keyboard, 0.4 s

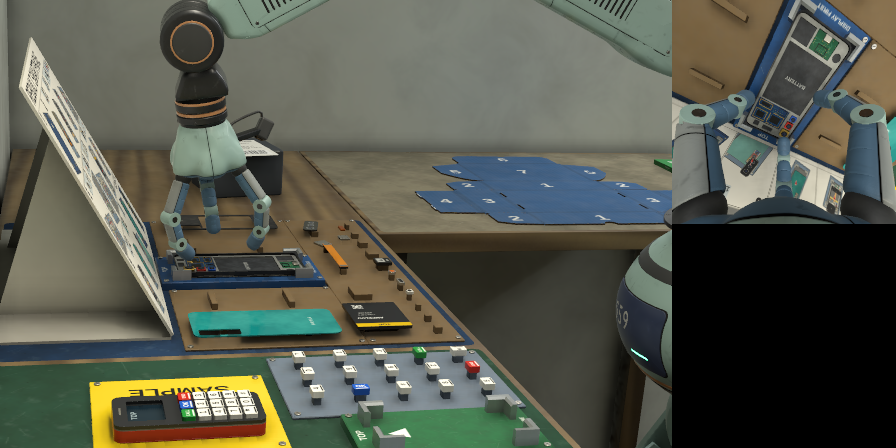R -124 385 1324, 13 98 13, 23 9 -97, 75, tips 0 -45 147, 39 23 147, -40 23 146. Base. Camera 435, 1 26 96, 100 -6 0

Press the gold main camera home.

> a1 f8 w1
